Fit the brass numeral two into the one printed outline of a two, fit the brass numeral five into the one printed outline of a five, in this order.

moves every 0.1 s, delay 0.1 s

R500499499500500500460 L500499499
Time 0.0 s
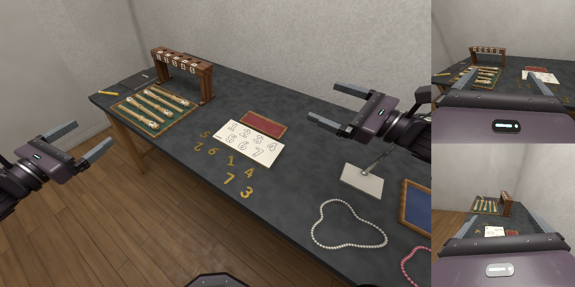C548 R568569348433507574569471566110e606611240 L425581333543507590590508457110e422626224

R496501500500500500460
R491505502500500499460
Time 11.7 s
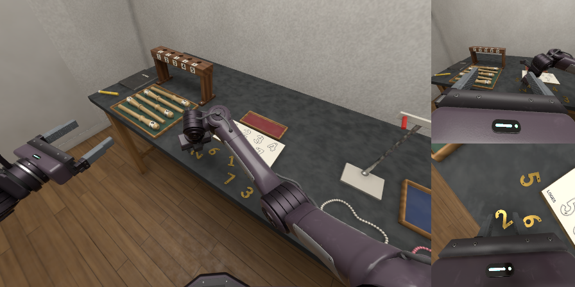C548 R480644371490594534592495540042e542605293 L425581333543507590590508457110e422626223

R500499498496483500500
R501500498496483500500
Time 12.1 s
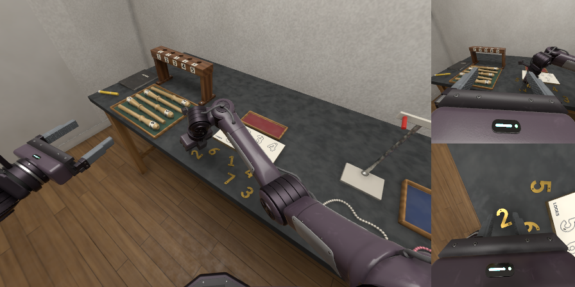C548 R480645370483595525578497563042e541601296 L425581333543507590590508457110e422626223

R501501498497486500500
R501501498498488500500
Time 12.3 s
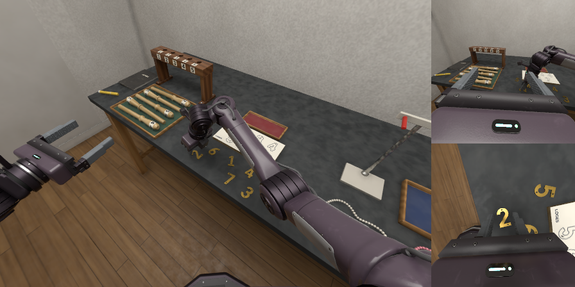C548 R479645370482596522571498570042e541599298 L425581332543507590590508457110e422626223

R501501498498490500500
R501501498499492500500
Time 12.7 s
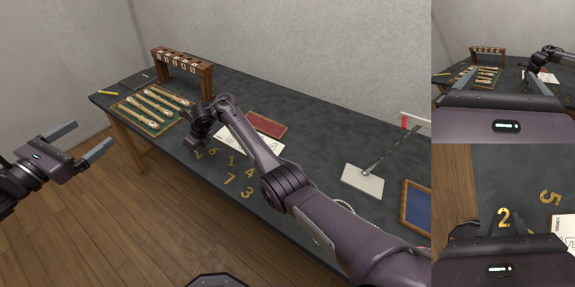C548 R479646370479596515558500581042e541595300 L425581332543507590590508457110e422626223

R501499499
hold
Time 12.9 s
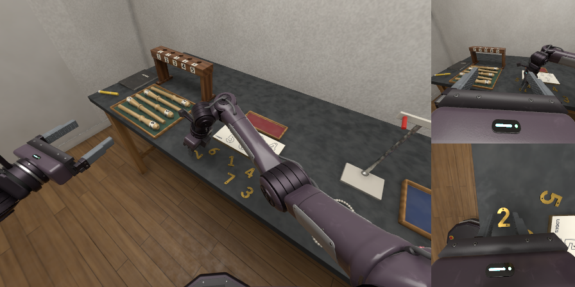C548 R479646370478597514557501582042e541594301 L425581332543507590590508457110e422626223

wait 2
R500501500
R498502501
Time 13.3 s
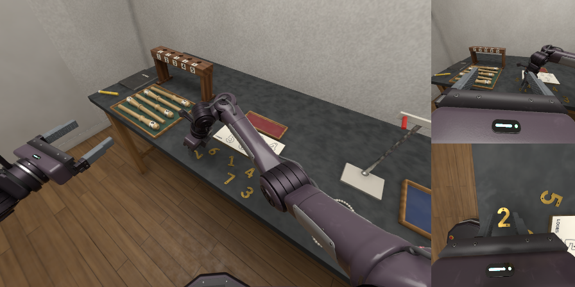C548 R479646370478597514557501582042e541594301 L425581332543507590590508457110e422626223

R496504502501502500500
R496506503e496501498
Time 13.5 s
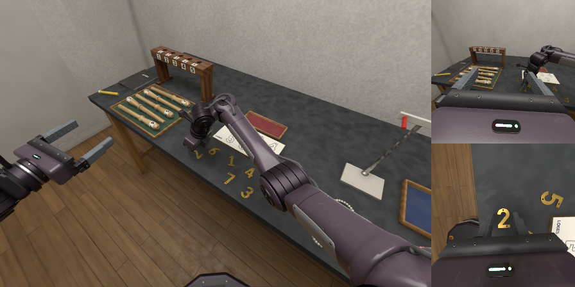C548 R479647370478597514557501582042e540594301 L425581332543507590590508457110e422626223

R497508502501502500500
R499507500
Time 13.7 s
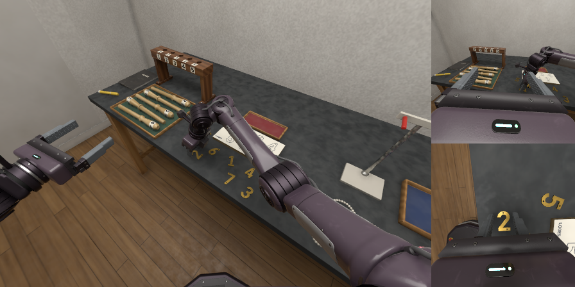C548 R478649371479597515558500581042e540595301 L425581332543507590590508457110e422626223

R500505500
R501503499500500500500
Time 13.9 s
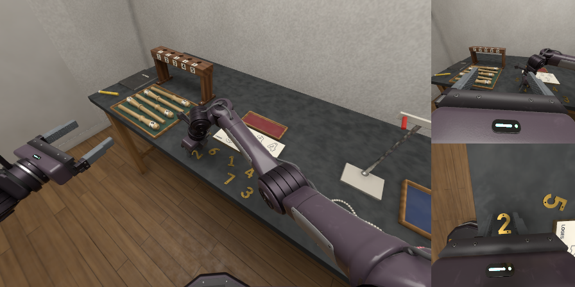C548 R477651372479597516559500580042e540595300 L425581332543507590590508457110e423626223

hold
hold
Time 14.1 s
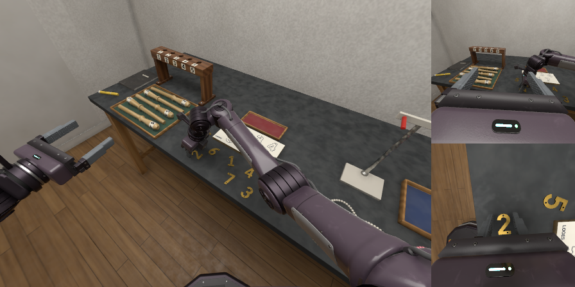C548 R477651372479596516559500580042e539595300 L425581333543507590590508457110e422626223

hold
R501502499500500500483
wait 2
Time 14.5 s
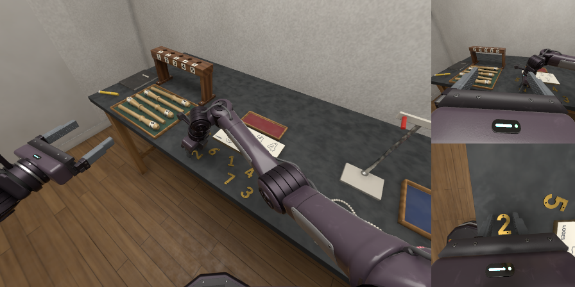C548 R477651372479597515559500581042e539595301 L425581333543507590590508457110e422626223

hold
hold
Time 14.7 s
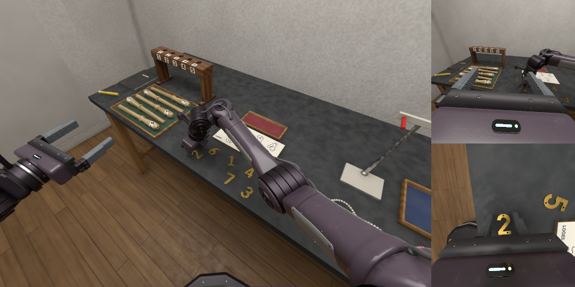C548 R477651372479597515559500581038e539595301 L425581333543507590590508457110e422626223

hold
hold
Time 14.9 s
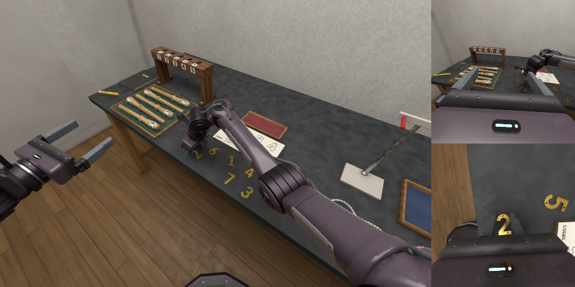C548 R477651372479597516559500581029e539595301 L425581333543507590590508457110e422626224

hold
hold
R502496499
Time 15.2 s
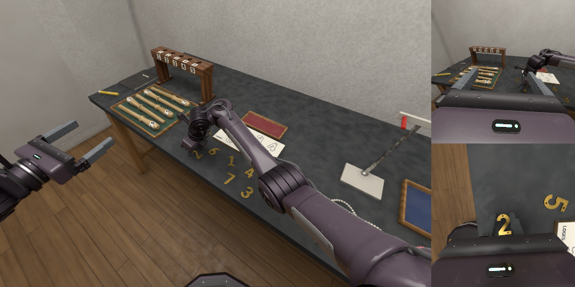C548 R477651372479597515559500581028e539595301 L425581333543507590590508457110e422626223

R503491499500501499500
R504485501501504500500
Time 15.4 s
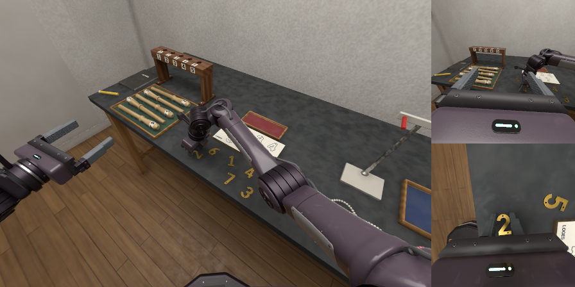C548 R477650372479597515560500580028e539595300 L425581333543507590590508457110e422626223

R505484501501507500500
R508487501500512500500
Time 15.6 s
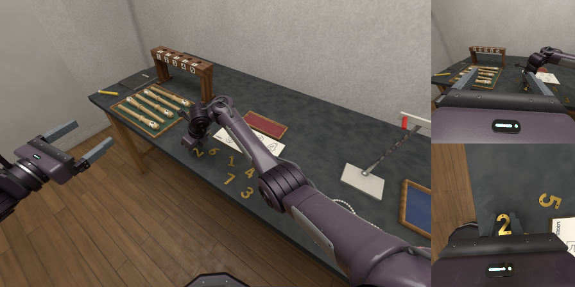C548 R478647372480596517563499578028e539595300 L425581332543507590590508457110e422626223

R510488502500515500500
R513491503500517500500
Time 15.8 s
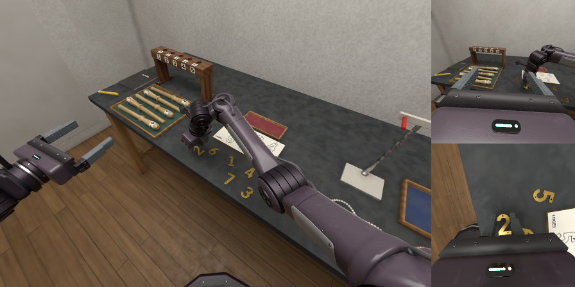C548 R479645373481596518568499573028e539595300 L425581332543507590590508457110e422626223

R514493504500518500500
R516494505500518500500
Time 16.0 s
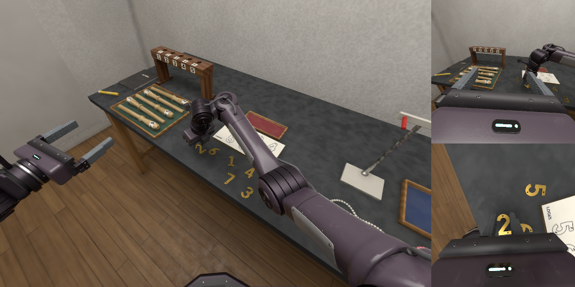C548 R483643374485597521579499561028e539596300 L425581332543507590590508457110e422626223

R517494505500518500500
R518495505500518500500
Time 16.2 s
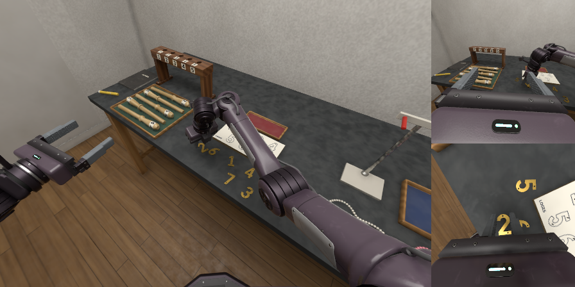C548 R486642376488597523587500549028e540597299 L425581332543507590590508457110e422626223

R519496505500517500500e502505497
R520497506500517500500
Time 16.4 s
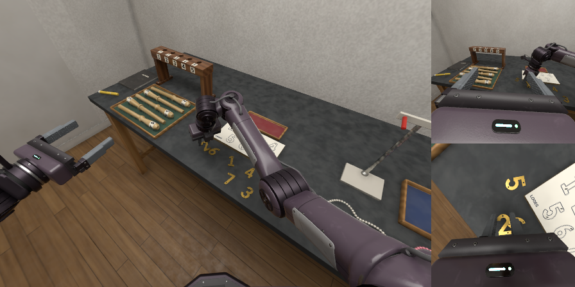C548 R490641377491597524593500537028e540598299 L425581332543507590590508457110e422626223

R520497506500518500500
R522497506501518499500
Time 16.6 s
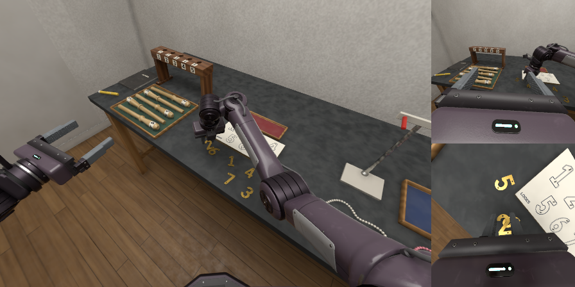C548 R494641379494597525597500524028e541599298 L425581332543507590590508457110e422626223

R523497507501517499500
R524498507500517500500
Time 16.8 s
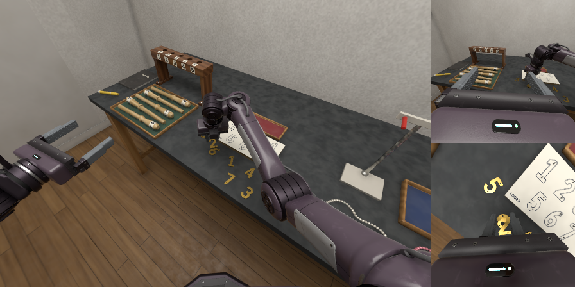C548 R497640380497597526599499513028e542600297 L425581332543507590590508457110e422626223

R524498507500518500500
R524499507500518500500
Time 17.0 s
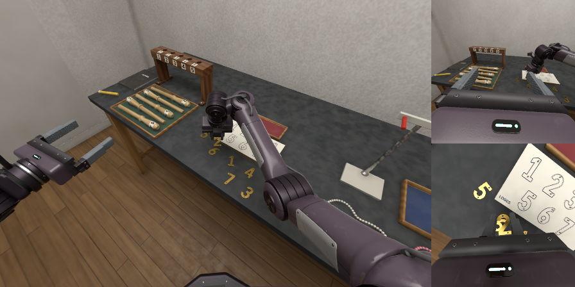C548 R504640382502597526600499497028e543600298 L425581332543507590590508457110e422626223

R525499507501518500500
R526499507501517500500
